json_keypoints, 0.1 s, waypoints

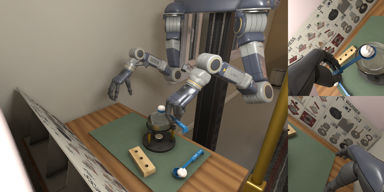R 503 -198 1003, 5 0 -100, 100 0 5, 95, tips 15 -9 124, 21 98 126, 4 103 125, -12 103 122, -28 103 103. L 504 151 1016, 0 0 -100, -94 34 0, 11, tips 15 -35 124, 23 -61 125, 5 -61 125, -10 -43 56, -22 -42 51. Base. Camera 971 484 1364, -62 -67 -41, -73 68 -2
{"right": {"points": [496.9, -198.4, 1123.0, 445.6, -198.1, 1000.4, 560.0, -198.3, 1006.0], "thumb": [15.0, -9.1, 123.9], "index": [20.6, 98.1, 126.5], "middle": [4.4, 102.7, 125.5], "ring": [-12.5, 102.9, 121.9], "little": [-28.0, 102.7, 103.2]}, "left": {"points": [503.8, 150.9, 1135.7, 489.6, 155.9, 1015.7, 518.6, 145.4, 1015.8], "thumb": [14.8, -35.0, 124.4], "index": [23.0, -61.3, 124.9], "middle": [5.5, -60.6, 125.3], "ring": [-10.5, -43.1, 55.7], "little": [-22.0, -41.7, 50.6]}, "base": [0.0, 0.0, 0.000]}

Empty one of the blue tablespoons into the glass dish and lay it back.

{"right": {"points": [497.1, -198.0, 1123.0, 446.0, -198.5, 1000.4, 559.9, -197.5, 1005.9], "thumb": [14.9, -8.4, 123.8], "index": [20.8, 101.8, 125.4], "middle": [4.5, 102.2, 125.5], "ring": [-12.4, 102.0, 121.8], "little": [-27.8, 103.2, 102.8]}, "left": {"points": [503.4, 149.2, 1134.4, 493.4, 152.0, 1014.5, 512.7, 146.8, 1014.4], "thumb": [17.1, -57.5, 114.8], "index": [22.0, -50.8, 121.4], "middle": [5.2, -49.3, 120.0], "ring": [-10.7, -43.4, 55.6], "little": [-21.5, -41.7, 50.5]}, "base": [0.1, 0.0, 0.000]}
